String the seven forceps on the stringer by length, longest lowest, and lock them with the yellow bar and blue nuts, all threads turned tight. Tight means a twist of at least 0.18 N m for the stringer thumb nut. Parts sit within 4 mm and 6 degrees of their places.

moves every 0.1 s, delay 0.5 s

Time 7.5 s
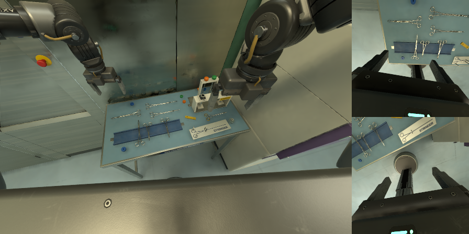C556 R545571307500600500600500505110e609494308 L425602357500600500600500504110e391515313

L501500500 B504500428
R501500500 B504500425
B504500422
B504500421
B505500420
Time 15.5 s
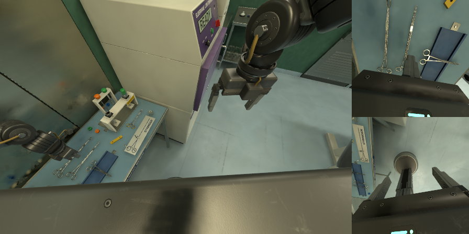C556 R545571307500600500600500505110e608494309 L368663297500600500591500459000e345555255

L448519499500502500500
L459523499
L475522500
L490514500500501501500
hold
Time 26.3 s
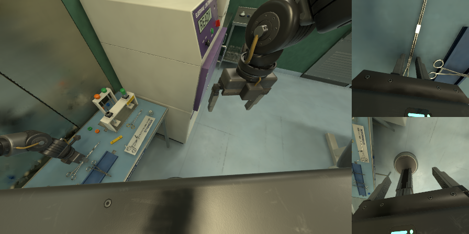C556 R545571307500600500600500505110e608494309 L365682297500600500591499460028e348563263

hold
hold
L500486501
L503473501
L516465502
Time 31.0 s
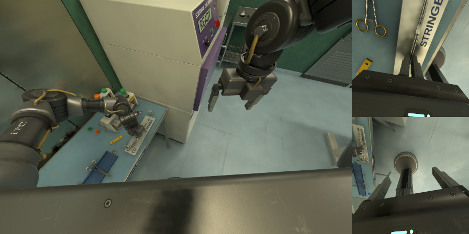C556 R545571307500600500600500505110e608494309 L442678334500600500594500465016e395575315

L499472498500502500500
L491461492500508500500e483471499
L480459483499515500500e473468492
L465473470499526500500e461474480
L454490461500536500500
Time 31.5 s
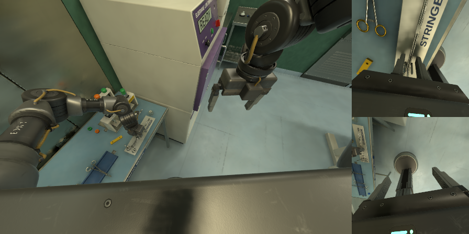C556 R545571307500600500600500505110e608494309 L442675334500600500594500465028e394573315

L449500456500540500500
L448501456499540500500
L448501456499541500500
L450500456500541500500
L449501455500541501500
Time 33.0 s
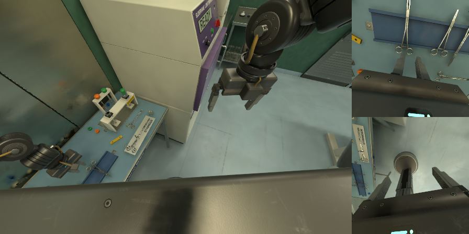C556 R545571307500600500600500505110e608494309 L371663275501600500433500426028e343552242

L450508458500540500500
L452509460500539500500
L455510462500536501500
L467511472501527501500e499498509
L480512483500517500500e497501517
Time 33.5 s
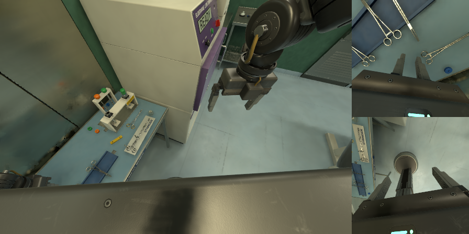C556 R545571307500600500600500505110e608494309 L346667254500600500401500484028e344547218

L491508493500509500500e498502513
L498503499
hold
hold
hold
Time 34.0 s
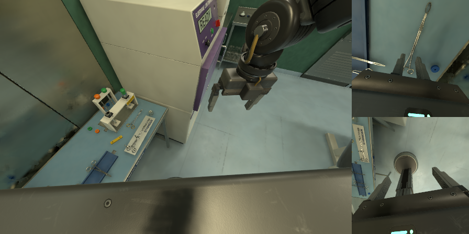C556 R545571307500600500600500505110e608494309 L326672238500600500407500537028e344545219

hold
L498510495500499500500
L497519492
L498522494
L499518498
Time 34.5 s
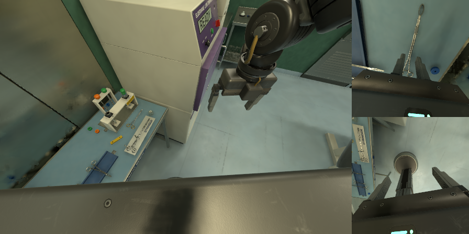C556 R545571307500600500600500505110e608494309 L326673237500600500408500540028e344545220

L500510499
hold
hold
L501500500500500500472
hold
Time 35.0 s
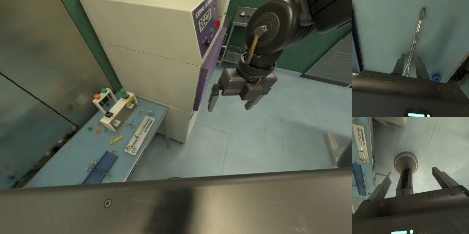C556 R545571307500600500600500505110e608494309 L325681235500600500408500539028e343551228

hold
hold
hold
hold
hold
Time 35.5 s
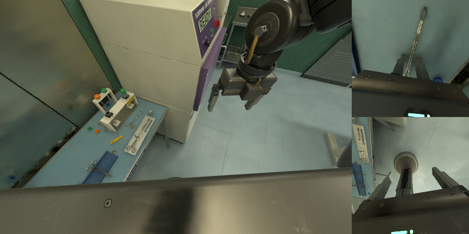C556 R545571307500600500600500505110e608494309 L325682235500600500408500539025e343552229

hold
L500485500
Re501500500 L503471502500498500500e502476475
L516465513500487500500e504473475
L532469526500475500500
L544477538500467500500
L549486544500462500500
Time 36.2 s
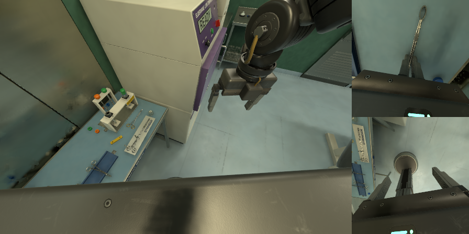C556 R545571307500600500600500505110e608494309 L325682235500600500408500539008e343550227

L551491545500460500500
L550492545500460499500
L551493544500460499500
L551493543500460499500
L551493544500460500500
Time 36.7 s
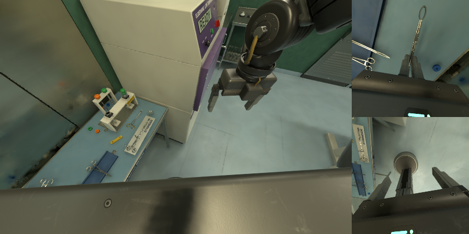C556 R545571307500600500600500505110e607494310 L339667247500600500400500501008e344542220

L552493545500459500500
L552494545499459500500
L551495545499459499500e511522564
L551496544500459500500e516518568
L551497543500459500500e523516569
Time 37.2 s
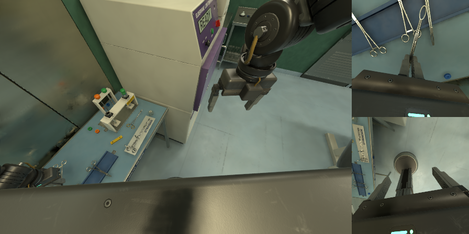C556 R545571307500600500600500505110e608494309 L366663270500600500425500434008e343551235

L552498543500459500500e529513569
L552498545500459500500
L551499545500459500500
L552500544500459499500e543509556
L552499544500460500500e547500555
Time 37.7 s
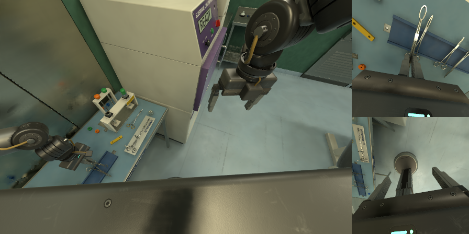C556 R545571307500600500600500505110e608494309 L394660293500600500489500401008e350562269

L550499543500460500500e549499549
L545501538500464500500e545502538
L538503531500470500500e538502528
L526506522501479500500e527503518
L514510512501488500500
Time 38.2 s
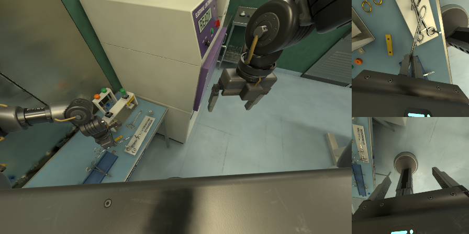C556 R545571307500600500600500505110e608494309 L424659319500600500565500424008e373566301

L505508505
hold
L499500499500500499500
hold
hold
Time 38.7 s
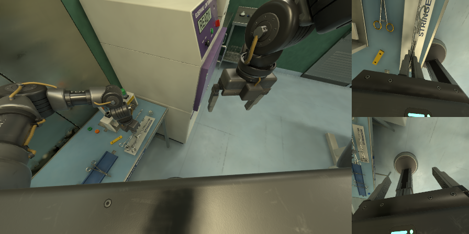C556 R545571307500600500600500505110e607494309 L441662333499600500592500462008e390568315

hold
hold
L500502500500499500500
L500505500
L501510500
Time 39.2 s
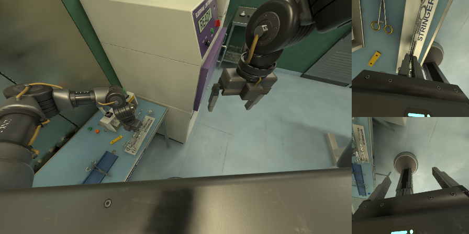C556 R545571307500600500600500505110e608494309 L442663334500600500593500464008e391568315

L500515501
L500519500
L500521500
L500519500
L500516500
L500509500
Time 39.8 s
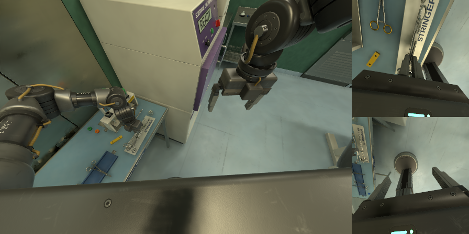C556 R545571307500600500600500505110e608494309 L442666334500600500594500465008e392571314

L500503499
L500500500
hold
L500500500500500501520
hold
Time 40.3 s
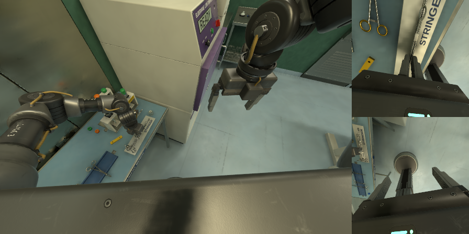C556 R545571307500600500600500505110e608494309 L442676334500600500593500464008e394577313

hold
hold
hold
hold
L500497500
L500486500
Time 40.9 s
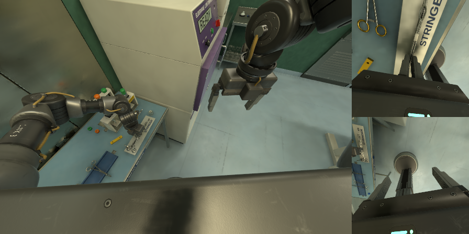C556 R545571307500600500600500505110e608494309 L442676334499600500593500465027e394577314

L499474498500499500500e492482502
L493464489500495499500e483475498
L485462477500491500500
L475476463500484500500
L466491452500479500500
L462500447499477500500
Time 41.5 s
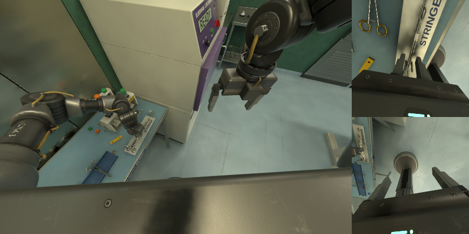C556 R545571307500600500600500505110e608494309 L442672334500600500594500465028e393574314

L462501447499477500500
L463501446500477500500
L466501449500478500500
L477501465500484500500
L488501482499492500500
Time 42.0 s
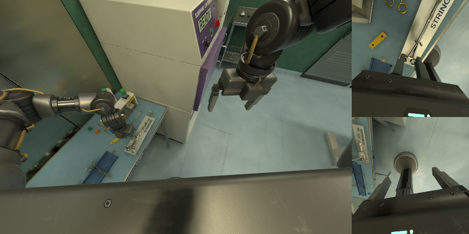C556 R545571307500600500600500505110e608494309 L430660317500600501600500490028e374568302

L494501491499496500500e495496493
L495501493500496500500
L495500493500496500500
L494500491500497500500
L493500490500497500500
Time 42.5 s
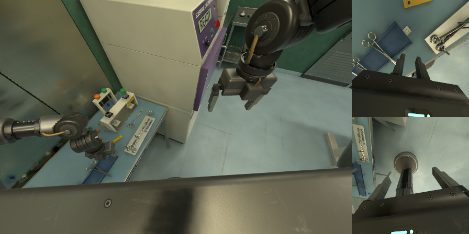C556 R545571307500600500600500505110e608494310 L414661294500600501597500526028e359568283

L494501491500496500500
L494501492500496500500
L495501492500497500500e495495493
L499501492500497499500e499483506
L496501492500496499500e504469517
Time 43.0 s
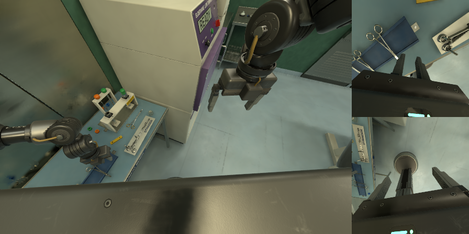C556 R545571307500600500600500505110e608494309 L410661289500600500595500532028e355567278

L483500480500491500500e493473493
L471502462500483501500e477494447
L465505448499478500500e471505414
L460506444500477500500
L460507444500476500500
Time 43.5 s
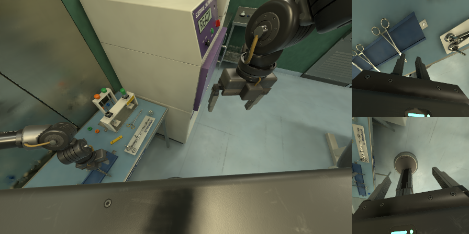C556 R545571307500600500600500505110e608494309 L408662285501600500592499539028e355560279

L464506447500477500500
L466507450500478500500
Re501500500 L468507453500479500500e503474457
L473509462500483500500e502481479
L481512474500488500500e502492496
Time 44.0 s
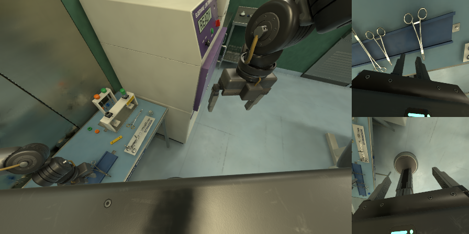C556 R545571307500600500600500505110e608494310 L392664264500600500574500567028e344555242

L490511488501494500500e500500503
L497505496
hold
hold
hold
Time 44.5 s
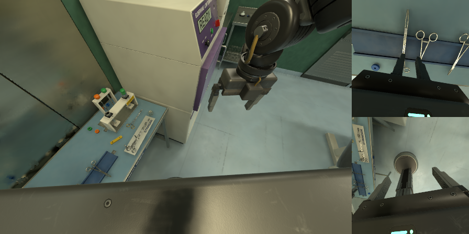C556 R545571307500600500600500505110e607494309 L374668239500600500545500589028e343545223

hold
L495510503
L491519506
L493522505
L497518502
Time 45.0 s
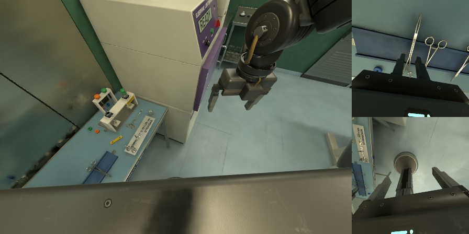C556 R545571307500600500600500505110e608494309 L373670237500600500542500591028e343545223

L500510500
hold
hold
L500500500500500500472
hold
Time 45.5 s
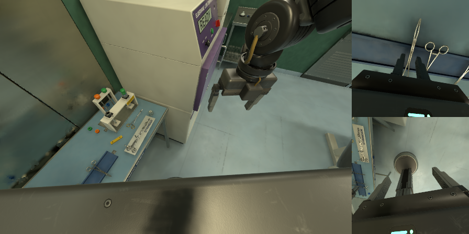C556 R545571307500600500600500505110e608494309 L371677239500600500542500591028e343551230

L500500501
hold
hold
hold
hold
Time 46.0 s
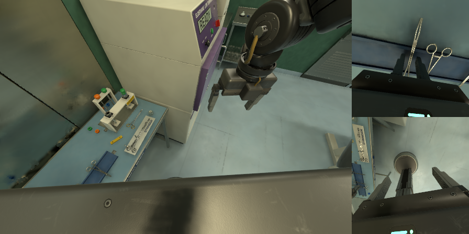C556 R545571307500600500600500505110e608494309 L371679239500600500542500591028e343552231

hold
L500486500
L502473503499501500500
L512467515500507500500
L523470530500514500500
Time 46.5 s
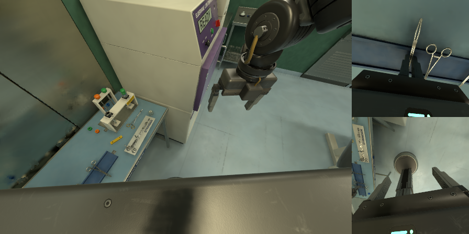C556 R545571307500600500600500505110e608494309 L371679239500600500542500591008e343552231

L531478542500519500500
L536488550499522500500
L538493554499523500500
L538493554500523500500
L538493552500524500500
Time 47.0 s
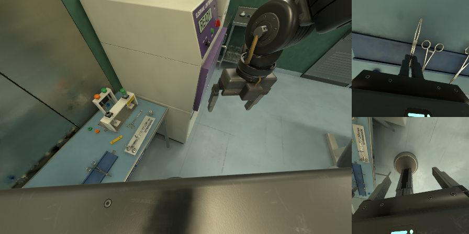C556 R545571307500600500600500505110e608494310 L374668244500600500548500587008e343546225

L539494551500524500500
L539495552500523501500
L539496553500523501500
L539497552500523500500
L539497553500524500500e537500564
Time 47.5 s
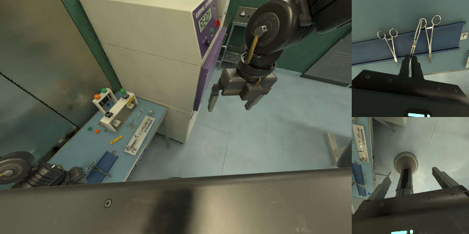C556 R545571307500600500600500505110e608494309 L394662269501600500579500561008e346561252

L538498552500524500500e539495559
L539498552500524500500e540492553
L539499551500523500500e543491548
L537500550501523500500e542491541
L533501545501520500500
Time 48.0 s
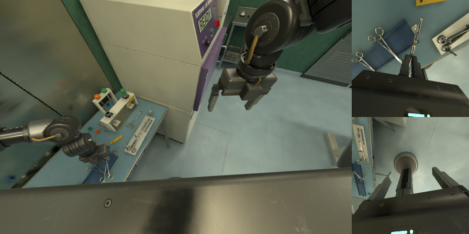C556 R545571307500600500600500505110e608494309 L417660300500600500599500517008e362569288

L527503537501517500500
L518507525500511500500
L510510514500506499500
L504507505
L501502501501501500500
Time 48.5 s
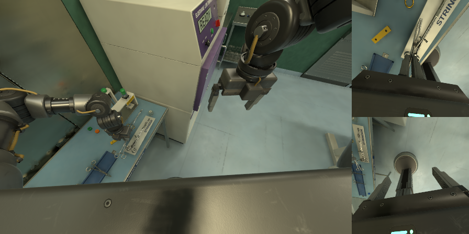C556 R545571307500600500600500505110e608494309 L435660325500600500598500478008e384565311

hold
hold
hold
L500502499
L499505499
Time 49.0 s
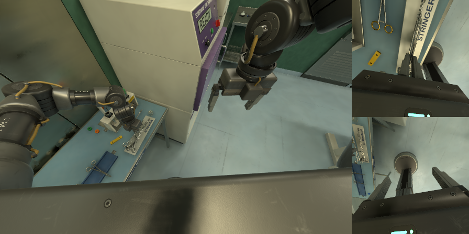C556 R545571307500600500600500505110e608494309 L442663334500600500593500464008e391567315

L499509499
L500513500
L500517500
L500519500
L500518500
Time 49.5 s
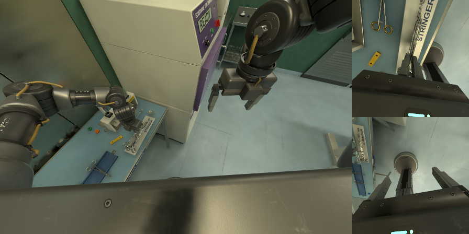C556 R545571307500600500600500505110e608494309 L442664334500600500593500464008e391568315

L500515500500500500500
L500509500
L500503499
hold
hold
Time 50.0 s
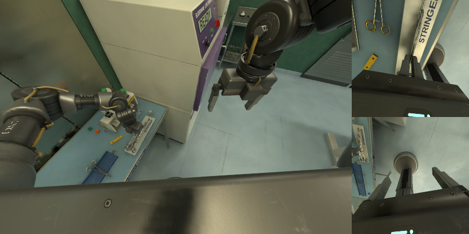C556 R545571307500600500600500505110e608494309 L442672334500600500593500464008e393573314

L500500500500500500520
hold
hold
hold
L500497500
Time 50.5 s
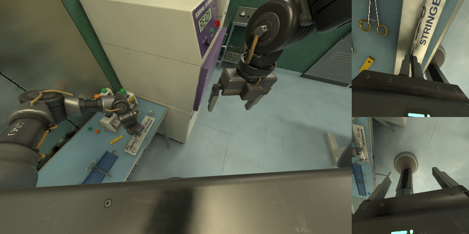C556 R545571307500600500600500505110e608494309 L442675334500600500593500464008e393575314

L500488500e498491502
L500477502e497482504
L497468510
L494465521500500501490
L490477537500500502500
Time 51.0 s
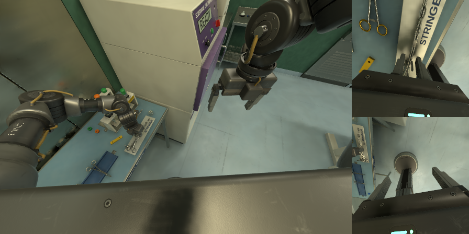C556 R545571307500600500600500505110e608494309 L442675334500600500593500464028e393575314

L486495549501501502500
L484508555501501503500
L484515555501501503500e532503515
L486520549501500503500
L488521542502500502500
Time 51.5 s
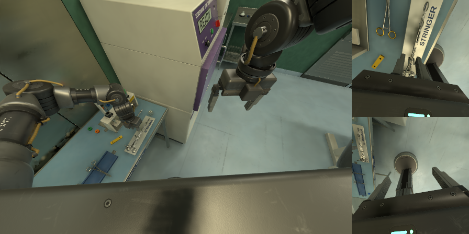C556 R545571307500600500600500505110e608494310 L440661343499600500593501464018e393565317

L492520528502501502500
L495517517
L498511507
hold
hold
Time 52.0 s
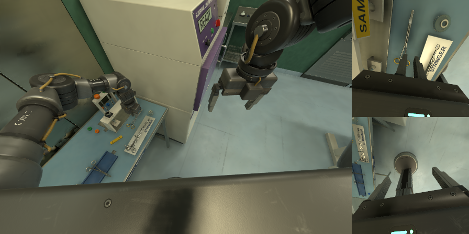C556 R545571307500600500600500505110e608494309 L432668369495600501593505463018e410568323

hold
hold
L502510505
L503519510
L503521508
